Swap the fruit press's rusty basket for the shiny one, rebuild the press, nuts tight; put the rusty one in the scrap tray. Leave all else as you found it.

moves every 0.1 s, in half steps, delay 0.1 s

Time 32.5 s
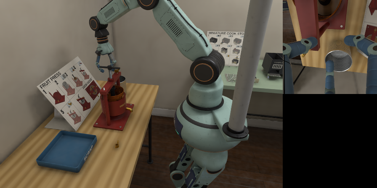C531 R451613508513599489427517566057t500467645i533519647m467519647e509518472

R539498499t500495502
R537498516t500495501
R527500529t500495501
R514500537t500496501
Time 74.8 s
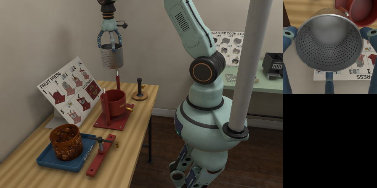C531 R455584519500600500433500426118t500431648i557532647m441532647e523507467

R505496393
R505498393
R503506412
R503516433m521488501
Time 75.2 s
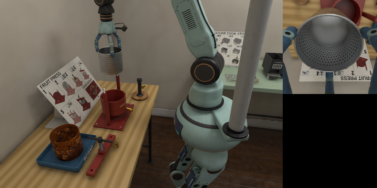C531 R456583496500600501433500426118t500431648i557531647m442532647e530500456

R503538454
R501562469
R501582478
R502590480
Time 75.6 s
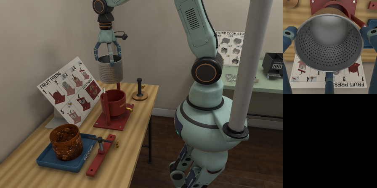C531 R456592485500600500433500426118t500431648i557531647m441532647e530500452

R503574483
R502552488500500500500
R501524494
hold
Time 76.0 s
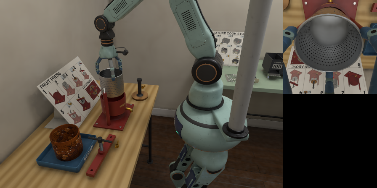C531 R457609481500600500433500426118t500430648i557531647m441532647e525502453

Ri479486500m520488501
R502498501
R500500500
R498510499
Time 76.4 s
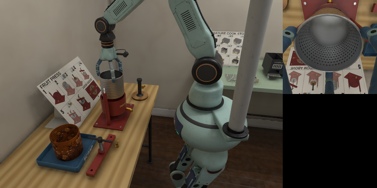C531 R456610481500600500433500426118t500430648i558531647m441532647e525502453

R497520498
R498526499
R500528500
R500540500
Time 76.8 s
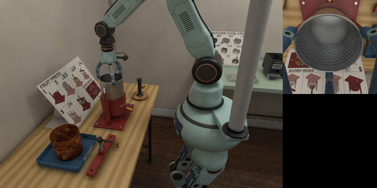C531 R456615481500600500433500426118t500430648i558531647m441532647e522504454

R500554500
R500564500
R501564498
R501550498
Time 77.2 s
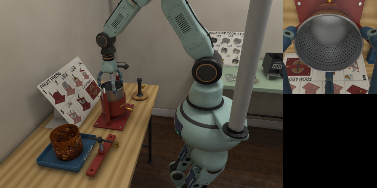C531 R456628481500600500433500426118t500430648i558531647m441532647e517507456

R500532500
R502514501
hold
hold
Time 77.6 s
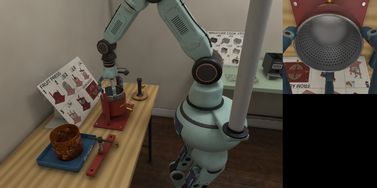C531 R456634481500600500433500426118t500430648i558531647m441532647e512511458

hold
R500502500t500508501i489493501m510493501
Rt500499500i500500501m500500501
Rt500498500i502501500m498501500
Rt500496500i503502500m497502500
Rt500491500i510506500m492506500
Rt500490499i512508499m490508499
hold
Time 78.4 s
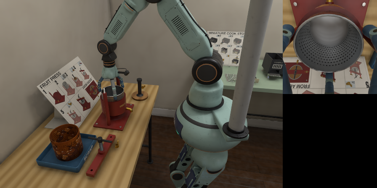C531 R456635481500600500433500426141t500420647i568537647m432538647e512511458

Rt500498499i503503499
Ri500501500
hold
R500486500
R502462501
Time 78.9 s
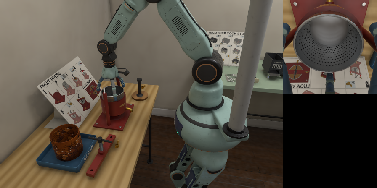C531 R456634481500600500433500426142t500418647i571540646m429541646e513510458

R509444509t500513500i489494500m511494500
R517438523
R528436541t500511500i490495500m510494500
R539432558t500506500i490495500m510494500
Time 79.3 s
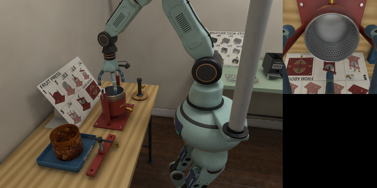C531 R458624483500600500433500426128t500428647i562536647m438536647e519506457

R545436567t500505500i490494500m510494500
R547446568t500505500i490494500m510494500
R547464568t500506500i490494500m510494500
R546486569t500507500i490494500m510494500
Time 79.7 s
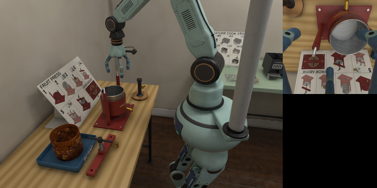C531 R469609498499600500433499426103t500437647i550529647m450529647e531501459

R546514569t500508500i490494500m510494500
R545540567t500509500i490494500m510494500
R545556567t500509500i490494500m510494500
R549566568t500509500i491495500m509495500
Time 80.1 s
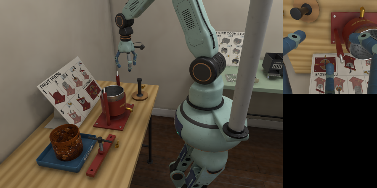C531 R478612512500600499433499426081t500445647i539523647m461523647e531502464

R550568567t500510500i495497500m505497500
R546566565t500512500i497498500m503498500
R539556556t500501499i498499499m502499499
R529542542t500508498i487493496m513493496
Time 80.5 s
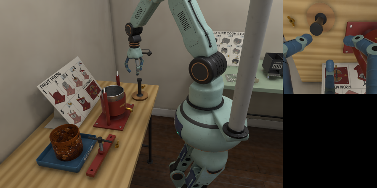C531 R488627527500600499433499426060t500458647i532518647m468518647e529508476

R519524524t500505500i499500500m501500500
R507510508t500512498i489494497m511494497
Rt500502501i506503502m494503502
hold
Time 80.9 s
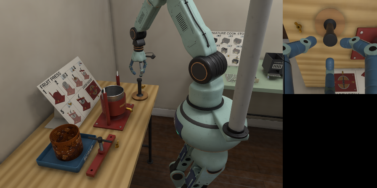C531 R492633533500600500433500426041t500468645i523514645m477514645e528511482

R500500500m493504502
R500508500
R500522500i501501500
R501532498
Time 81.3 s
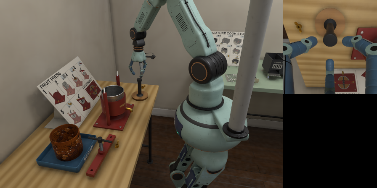C531 R492634533500600500433500426053t500466647i530517647m470517647e527512483

R501536498501502498500
R500532500
R500526500
R500518500
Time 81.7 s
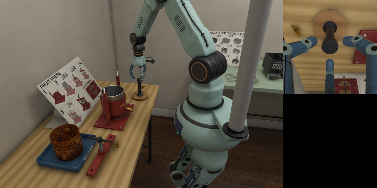C531 R492642533501600500432501427053t500465647i530517647m470517647e525515486

hold
hold
Rt500507500i495497500m505497500
Rt500513500i489494500m511494500
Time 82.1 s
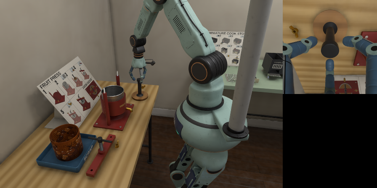C531 R492643533501600500432501427053t500465647i530517647m470517647e524515486

Rt500513500i489494500m511494500
Rt500503499i496498499m504498499
Rt500511496i487492494m513492494
Rt500518491i479487488m522487487
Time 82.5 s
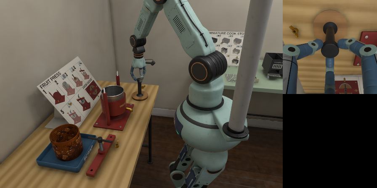C531 R492643533501600500432501427029t500478646i519511646m480512646e524515486

R501496498t500522489i474485484m527484483
R499472497t500518491i478487487m523487487
R494442494
R488416484t500520490i476486485m525486485
R481396473t500522488i473485482m528484482
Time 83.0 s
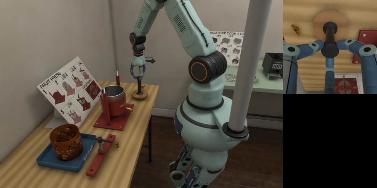C531 R492638532501600500432501427028t500479646i519511645m481511646e526512483

R477390467t500524487i472484481m529483480
R477392467
R475394467m529484481
R475394467
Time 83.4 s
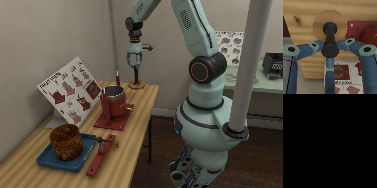C531 R487612524501600501432501427027t500479646i519511645m481511646e534502468

R475394467
R476396466
R476400466
R476410466
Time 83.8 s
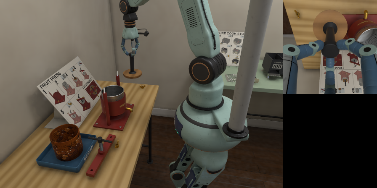C531 R482593518501600501432501427027t500479646i519511645m481511646e539498461

R472434464
R467460456
R456480439
R445492421
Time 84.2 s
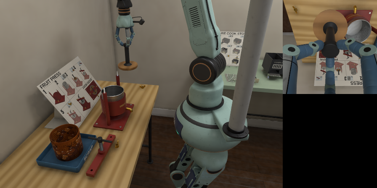C531 R475578508501600501432501427027t500479646i519511645m481511646e540496454

R442498415
R445502419
R455514436
R468530455
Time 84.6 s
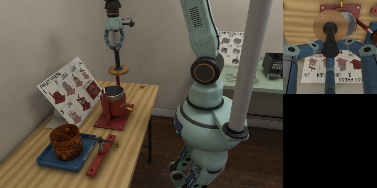C531 R463578490501600501432502427027t500479646i519511645m481512646e536497451

R476554466
R480572470
R485566478499500502500
R491548483
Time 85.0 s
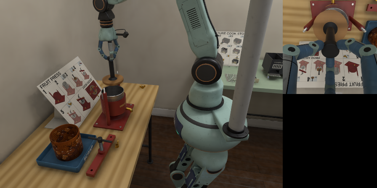C531 R458590483501600501432501427027t500479645i519511645m481512646e532499451

R496522491
R499504497
hold
R502496501
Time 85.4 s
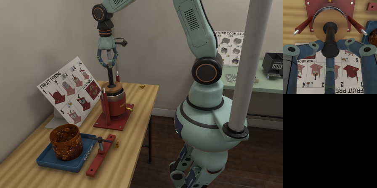C531 R456597481500600501432501427027t500480645i519511645m481512646e529500452

hold
Rt500523488i471485481m528483481
R500502500
R502514501
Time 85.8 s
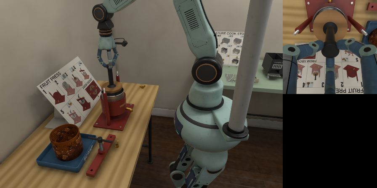C531 R456597481500600500432501427027t500480646i519511645m481511646e530500452

R502522501
R500524500
R500532500
R502544501
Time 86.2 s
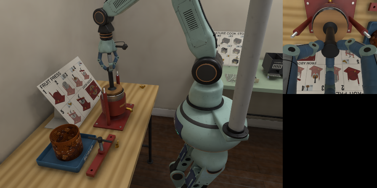C531 R456603481500600500432501427027t500480646i519512645m481511646e527501453

R500556500
R500568500
R501570498
R503566499
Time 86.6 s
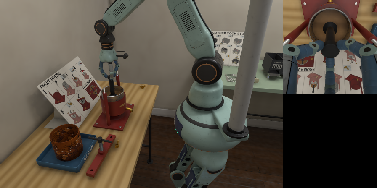C531 R456615481501600500432501427027t500480646i519512645m481511646e522504454

R502554501
R502538501
R500520500
hold
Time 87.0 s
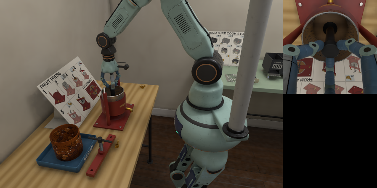C531 R456628481501600500432501427027t500480646i519512645m481511646e516508457

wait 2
R501500498t500512495i484491492m516491492
Rt500501500i499500500m501500500
Rt500498500i502501500m498501500
Rt500496500i503502500m497502500
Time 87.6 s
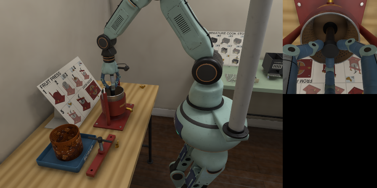C531 R456628481500600501432501427030t500478646i520512646m479512646e516508457

Rt500489500i509505500m492505500
Rt500487500i510505500m490506500
Rt500491500m493504500
Rt500497500i503502500
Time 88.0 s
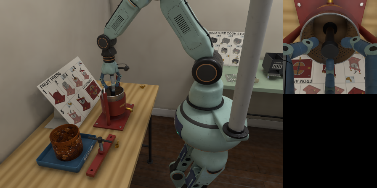C531 R456629481500600500432501427050t500466646i528517646m471517646e516508457

hold
Ri500500501
R500488500500498500500
R499464497
R499448486500496500500
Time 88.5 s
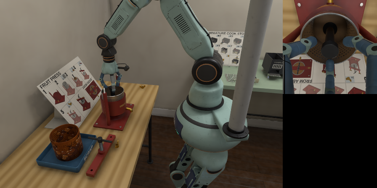C531 R456628481500600500433501426054t500465646i530518647m470518646e516508457

R497448469500492500500
R494450446500490500500
R492450424498488499500
R493454414498486499500
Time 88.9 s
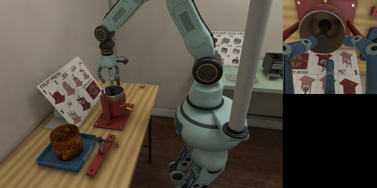C531 R455615472500600501437501422054t500465646i530518647m470518646e524502450

R492464415500486500500
R492486420500486500500
R493514423498488499500
R494536421498488499500
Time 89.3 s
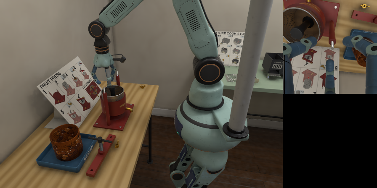C531 R454609454500600501446501416054t500465646i530518647m470518646e525501443

R493550414497486501500
R493556409497484501500
R493558409500484500500
R492558411500484500500
